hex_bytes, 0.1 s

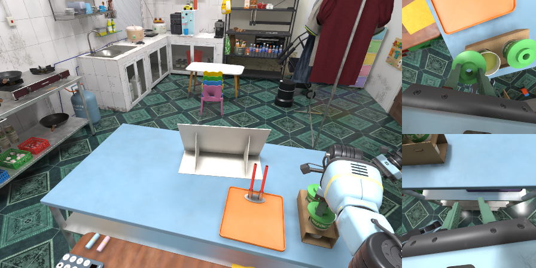R 730 711 733, -66 75 2, 2 0 100, 40. L 397 601 487, 1 100 0, 71 -1 70, 35. Base. Camera 1627, 0 54 84, 100 0 0

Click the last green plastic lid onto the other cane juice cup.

800800800800800800A2E7F88B0866800800800C05800800800
